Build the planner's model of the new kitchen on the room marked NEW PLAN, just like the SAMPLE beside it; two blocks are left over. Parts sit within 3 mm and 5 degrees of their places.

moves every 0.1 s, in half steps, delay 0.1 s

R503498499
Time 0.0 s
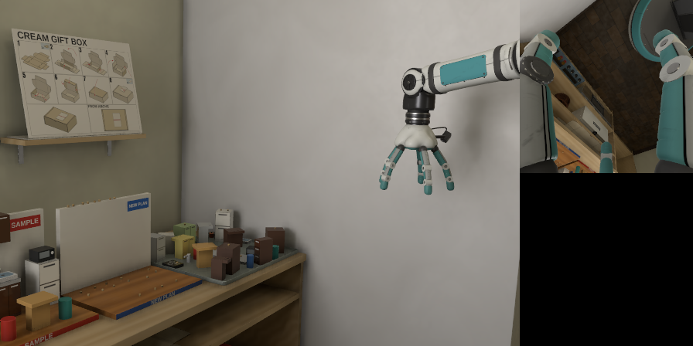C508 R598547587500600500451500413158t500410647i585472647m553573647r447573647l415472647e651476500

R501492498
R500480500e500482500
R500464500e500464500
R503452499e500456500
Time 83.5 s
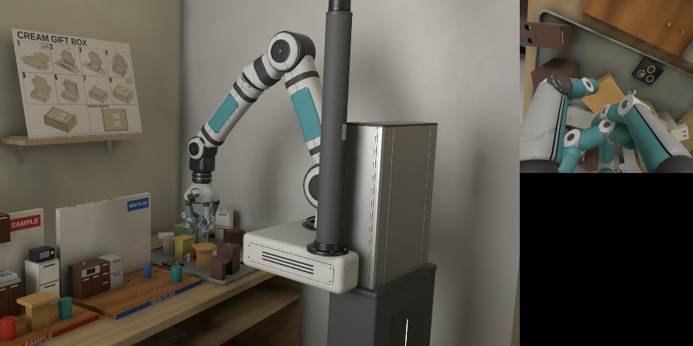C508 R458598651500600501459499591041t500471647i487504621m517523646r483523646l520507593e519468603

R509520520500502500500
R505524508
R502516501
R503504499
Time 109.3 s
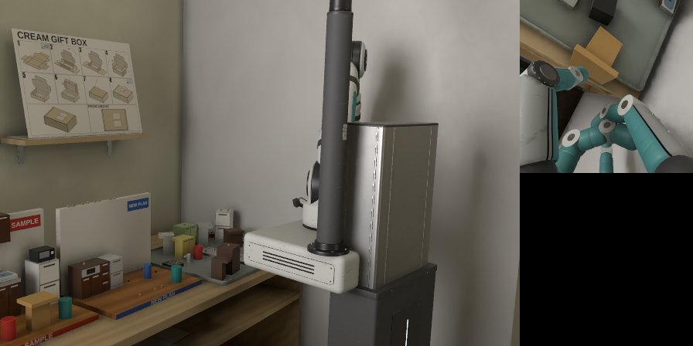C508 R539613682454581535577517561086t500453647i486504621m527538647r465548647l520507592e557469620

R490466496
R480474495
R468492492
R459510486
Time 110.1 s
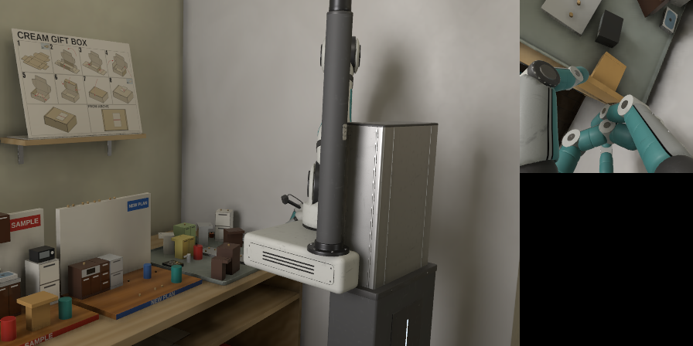C508 R529611679454581535577517561086t500453647i486504621m527538647r465548647l520507592e552467616

R500514500
hold
R501500498
hold
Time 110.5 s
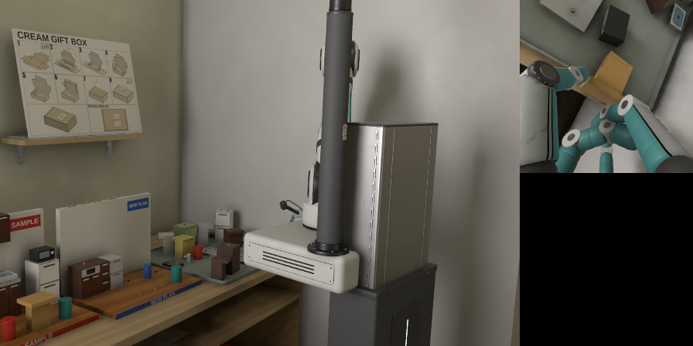C508 R528615679454581535577517561086t500453647i486504621m527538647r465548647l520507592e552469620

hold
R500498500t500496500m503503500
hold
hold
hold
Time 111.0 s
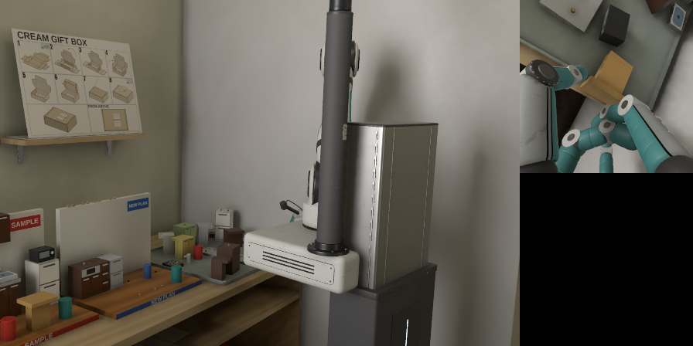C508 R528615679454581535577517561089t500451647i486504621m529540647r465548647l520507592e552469620

hold
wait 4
R498512499
R498524499
R500526500501502498500
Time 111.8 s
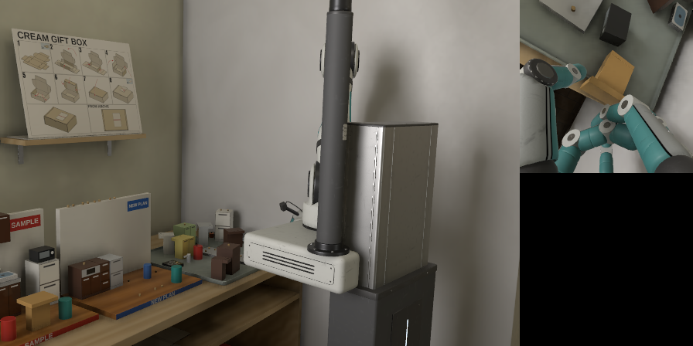C508 R528617679454581535577517561091t500449647i486504621m530541647r465548647l520507592e552470621

R500522500
R499518497
R500514500502500501500
R502510501
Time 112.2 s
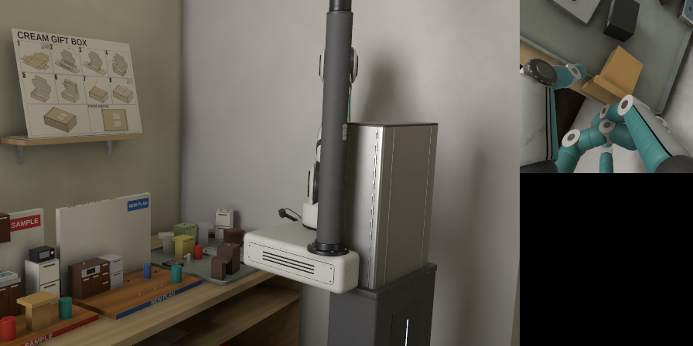C508 R528622679455581536578516561091t500449647i486504621m530541647r465548647l520507592e552473627

R501506498
R501504498
hold
R500498500
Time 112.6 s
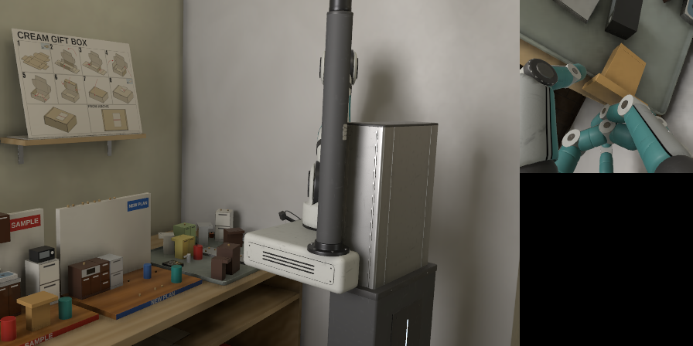C508 R528623679454581537578516561091t500449647i486504621m530541647r465548647l520507592e553474629

hold
Rt500508500m495494500
hold
hold
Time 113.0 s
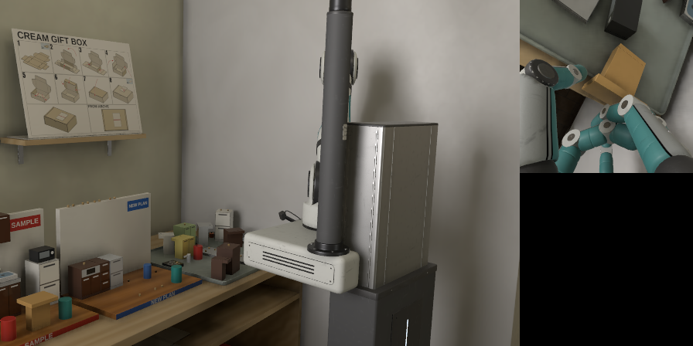C508 R528623679454581537578516561087t500453647i486504621m528539647r465548647l520507592e553474629

hold
hold
hold
hold
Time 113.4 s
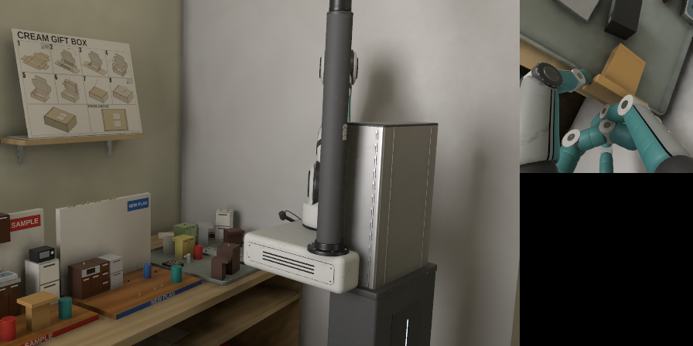C508 R528623679454581537578516561081t500457647i486504621m525535647r465548647l520507592e553474629

hold
hold
hold
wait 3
Rt500504500m497496500
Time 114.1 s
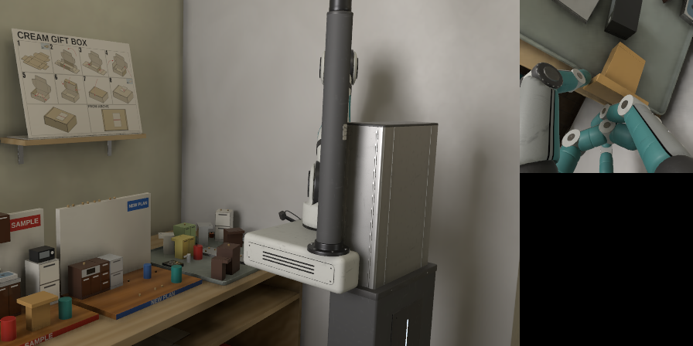C508 R528623679454581537578516561081t500457647i486504621m525535647r465548647l520507592e553474629

hold
Rt500504500
Rt500506499m496494499
Rt500509499m495492499
Rt500511497m494489498
Rt500513496m493488497
Rt500513495m493486495
Rt500513495
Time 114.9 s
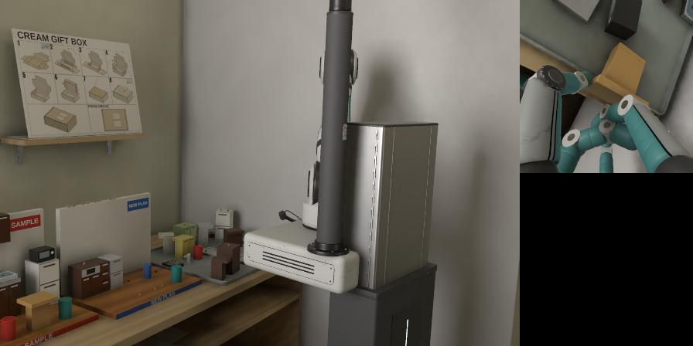C508 R528623679454581537578516561077t500461647i486504621m524534648r465548647l520507592e553474629

hold
hold
R500484500
R498468499500498500500
R484462499505492496500
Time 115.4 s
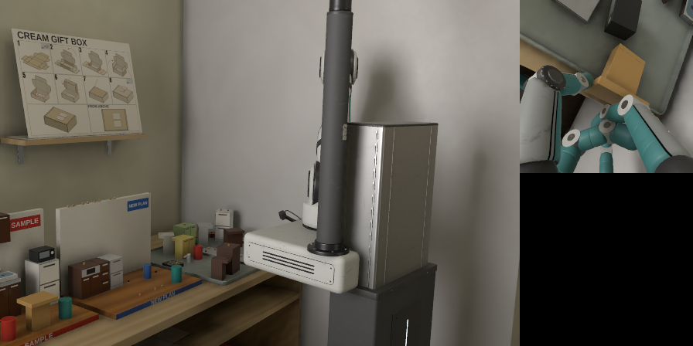C508 R528621679454581537578516561077t500462646i486504621m524535648r465548647l520507592e552472625

R467462501510482492500
R448462501515470488500
R433462501517462484500
R418460496520452479500
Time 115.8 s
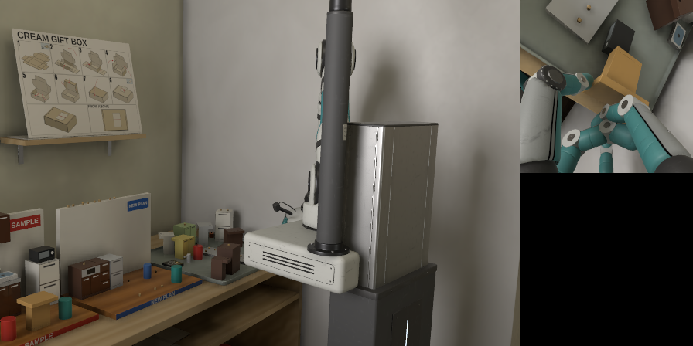C508 R519613680454582535567505574077t500463646i486504621m523536647r465548647l520507592e546468617

R407458487525444475500
R404460473527440472500
R406464463527438472500
R410468456529438473500
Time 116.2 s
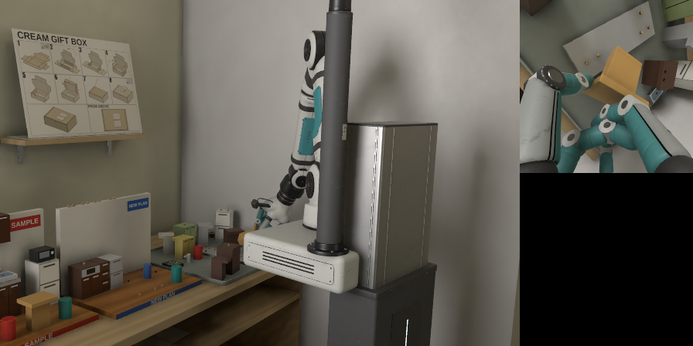C508 R502606677456584532535483592077t500463646i486504621m523536648r465548647l520507592e540464608

R416472450530438474500
R419472448530438474500
R422472447533438473500
R422474447534440476500
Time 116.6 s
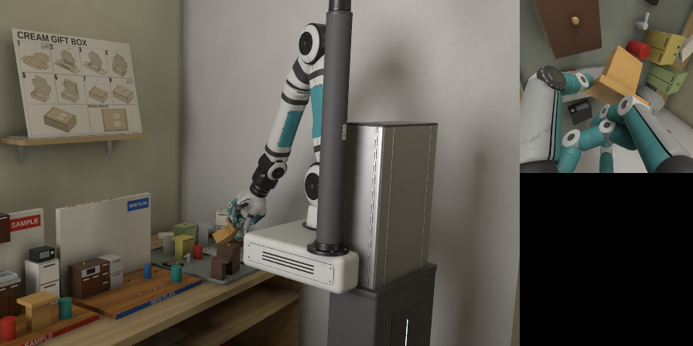C508 R480599665461586532479458588077t500463646i486504621m523536648r465548647l520507592e537462594

R422476444535440477500
R422474444537440478500
R423474443538440481500
R424478436537440483500
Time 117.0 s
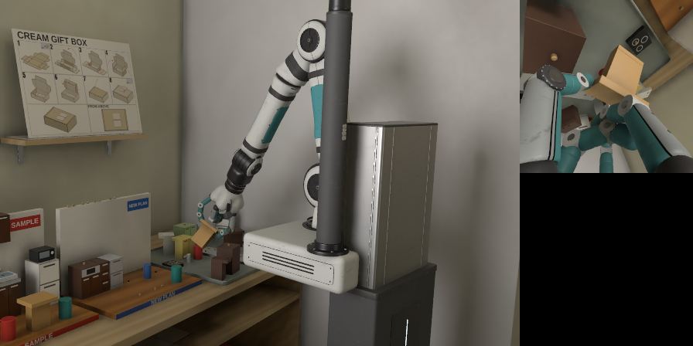C508 R463594653461584538436446554077t500463646i486504621m523536648r465548647l520507592e536461589

R427480429538440484500
R430484419540440485500
R435490411540440485500
R442498403538442484500
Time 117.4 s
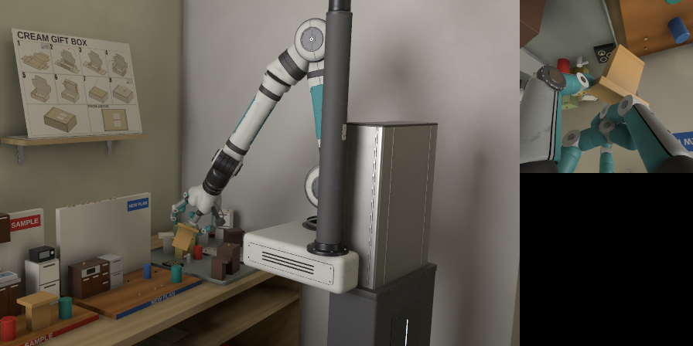C508 R446591637453577543415447503077t500463646i486504621m523536648r465548647l520507592e533461586

R450504398537442485500
R461510403532448490500
R474518413525456490500
R485522429521464489500
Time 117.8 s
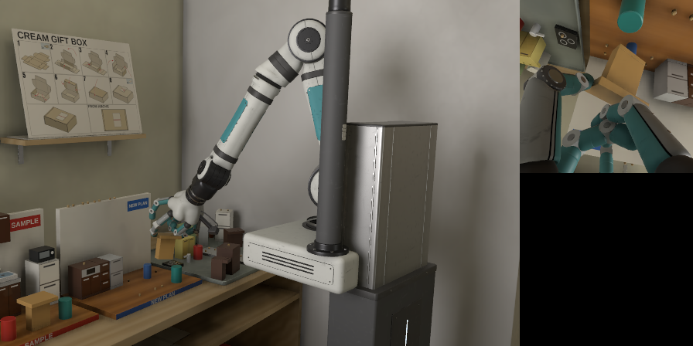C508 R437592618445572542417460460077t500463646i486504621m523536648r465548647l520507592e528462584

R494526442515472491500
R500528455510478492500
R501526465509482494500
R502526478506488494500
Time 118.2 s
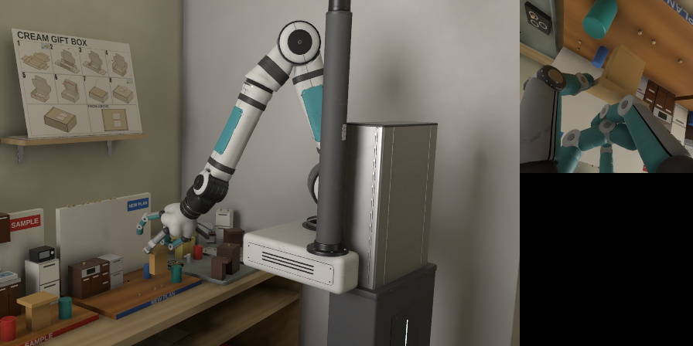C508 R434598604442571539426473438077t500463646i486504621m523536648r465548647l520507592e521464581

R502524489503494495500
R502514497
hold
hold
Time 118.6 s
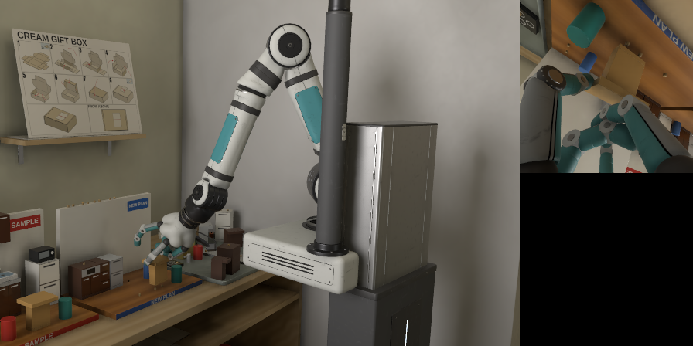C508 R434603601442572538429478433077t500463646i486504621m523536648r465548647l520507592e515466580

hold
hold
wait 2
R503498502
hold
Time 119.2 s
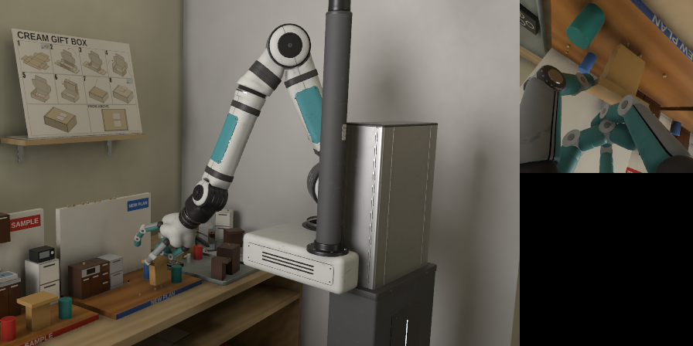C508 R434603601442572538429478433077t500463646i486504621m523536648r465548647l520507592e515466580

hold
hold
R503502502498502503500
R506508501494504506500
R506510501494504506500
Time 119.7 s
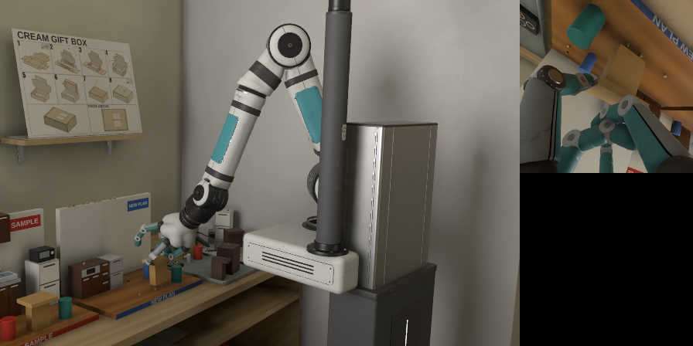C508 R434603601441572537429477434077t500463646i486504621m523536648r465548647l520507592e515466580

R504508500497502505500
R504508500
R504508500499500502500
R502506501
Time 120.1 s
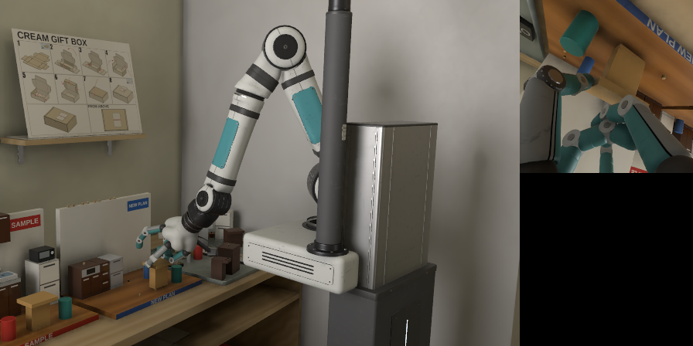C508 R435605601440571536429472436077t500463646i486504621m523536647r465548647l520507592e512467580

R502506501
R502506501
hold
hold
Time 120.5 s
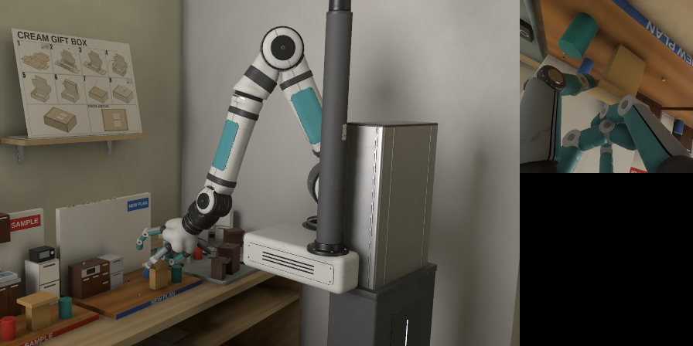C508 R435606601439571536429472435076t500463646i486504621m523536647r465548647l520507592e511467580

R503502499
R503498499
R502494501
R502492501
R502492501
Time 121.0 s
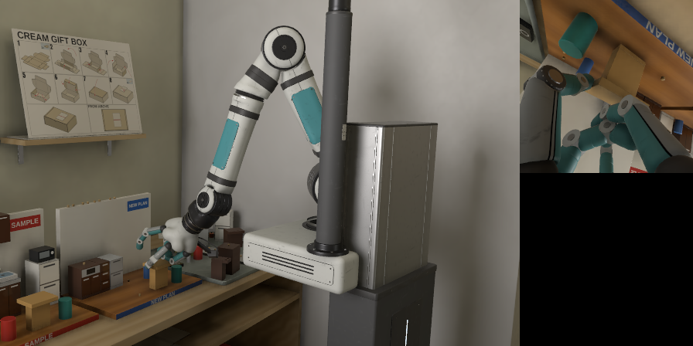C508 R435605601439571536429472436077t500463646i486504621m523536647r465548647l520507592e512467580

hold
hold
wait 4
R502500501
R502504501
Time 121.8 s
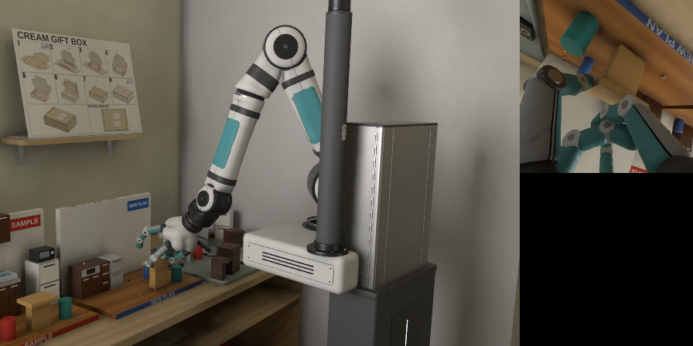C508 R435605601439571536429472436077t500463646i486504621m523536647r465548647l520507592e513467580

R502506501
R502508501
R503508499
R503508499501500498500
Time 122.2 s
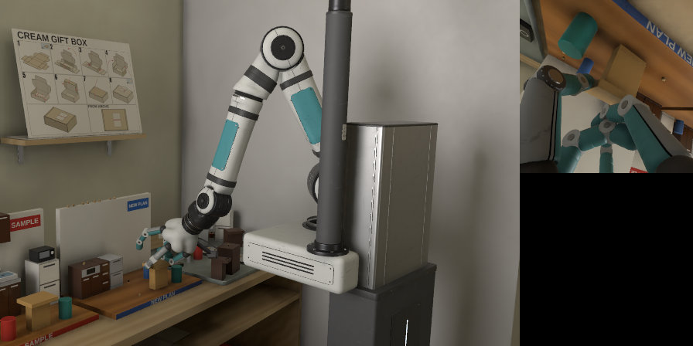C508 R434606601439571536429472436076t500463646i486504621m522536647r465548647l520507592e511467580

hold
Rt500496502m501491499
Rt500494502m503486498
Rt500494503m502483497
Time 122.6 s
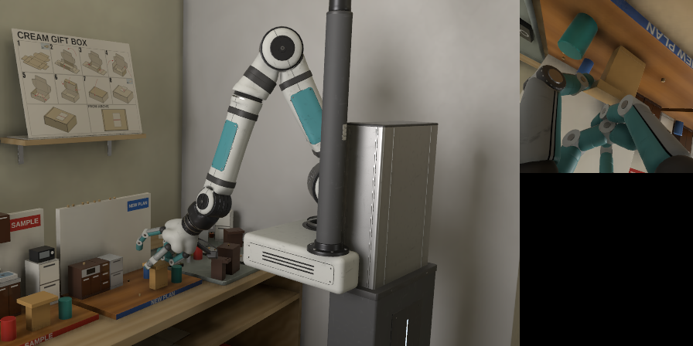C508 R435607601440571537429473435078t500460647i486504621m523535647r465548647l520507592e511468580

R502496501t500499501m500483496
R503490502t500505499m497485496
R503490502t500512496m496489497
R503490502
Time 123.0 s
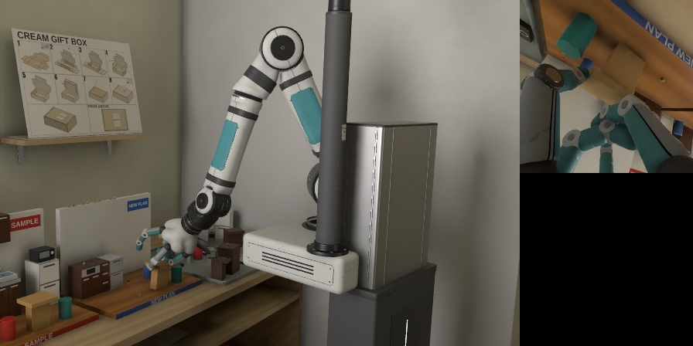C508 R434606601440571537429473436079t500454649i486504621m526527646r465548647l520507592e511467580

Rt500509497m496506500
Rt500513495m493508499
Rt500516494m491507498
Rt500515494m491502498
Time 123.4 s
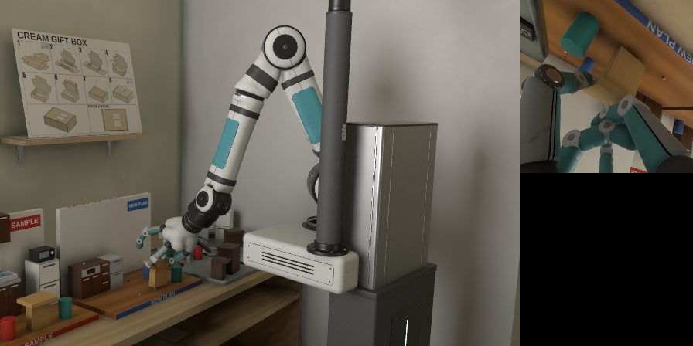C508 R435605601440571537429473436078t500462646i486504621m523537647r465548647l520507592e513467580

Rt500511496m493492497
R502498501503496499500t500505499m499483497
R502500501507494497500
R503502499507496497500
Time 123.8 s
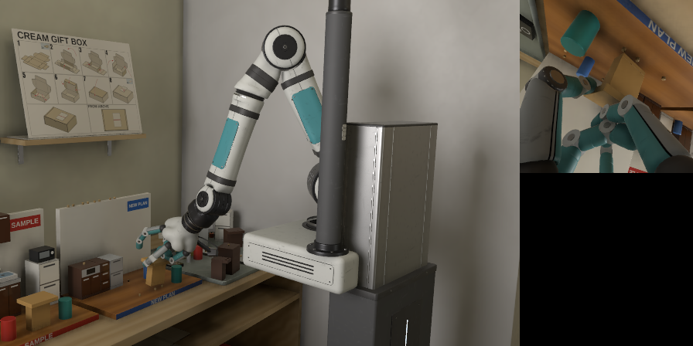C508 R435605601440571537430475433077t500466645i486504621m523540647r465548647l520507592e512467580

R503502499504498498500
R502504501
R502506501
R502508501
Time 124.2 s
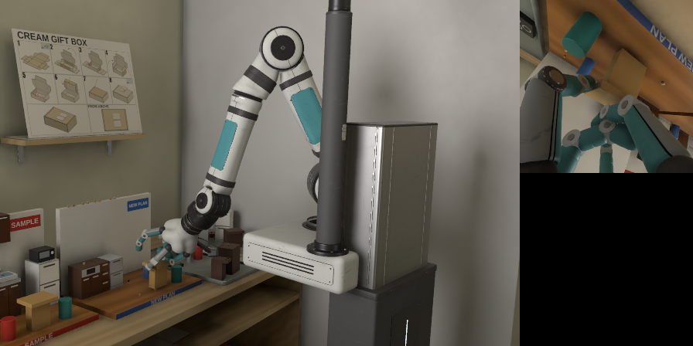C508 R434606601440571538430477432077t500465645i486504621m524538647r465548647l520507592e511468580

R503508499
Rt500495502m499491500
Rt500492503m501486500
Rt500490503m503485500
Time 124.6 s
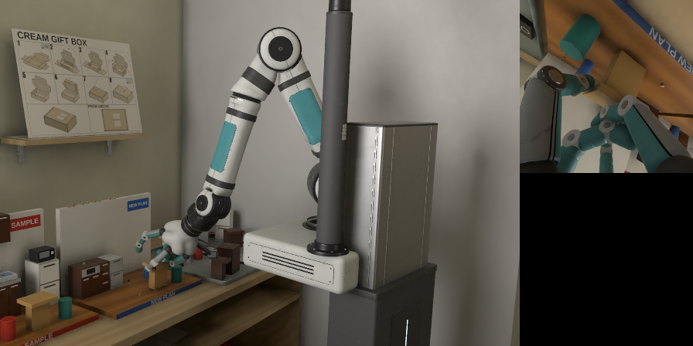C508 R435607601440571538430477432078t500462646i486504621m522537647r465548647l520507592e510468580

Rm503484498
Rt500501499m500489498
R502494501t500509497m496498499
R502490501t500515494m493509499
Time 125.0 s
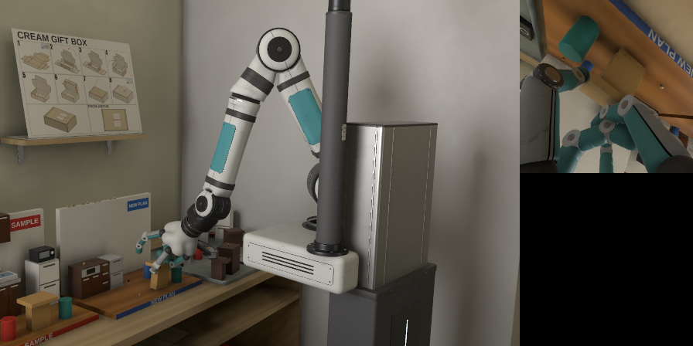C508 R435608601440571538430477432076t500455648i486504621m526521646r465548647l520507592e509468580

R502488501t500518493m496513499
R503490499t500518492m495513498
Rt500513495m497512499
R502496501t500505500i499501498m497506500
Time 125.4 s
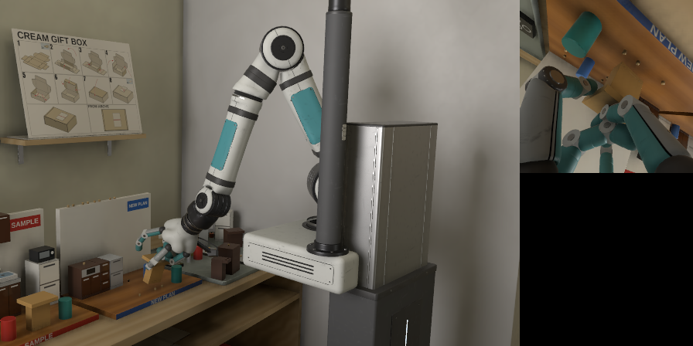C508 R435606601440571538430477432072t500471642i486504621m522538645r465548647l520507592e511467580

Rt500494505m499496502
hold
R502500501500498500500t500485505m503486501
R502500504503492499500t500489502m503488500
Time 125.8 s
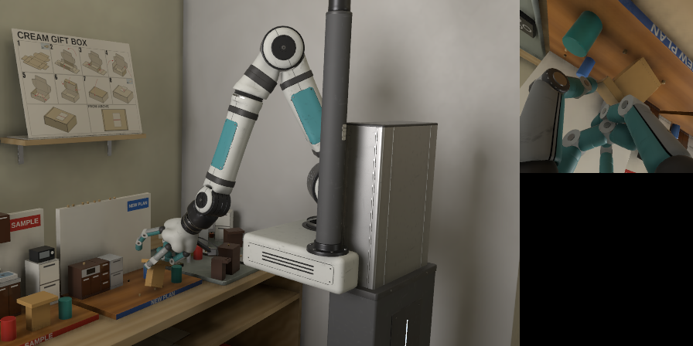C508 R434606601440571538430477432074t500467646i486504621m521537647r465548647l520507592e512467580

R503502507504488498500t500495500m502494499
R502500504501490498500m500500499
Rt500502499
R502498501500498500500m500502500
